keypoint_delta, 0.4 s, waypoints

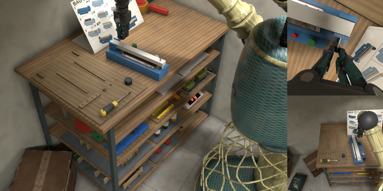R -106 1173 1667, 0 100 0, -84 0 55, 16. Base. Camera 1276, 0 70 71, 100 0 0

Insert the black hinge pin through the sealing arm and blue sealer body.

R489500483493500505508500496 B500500500
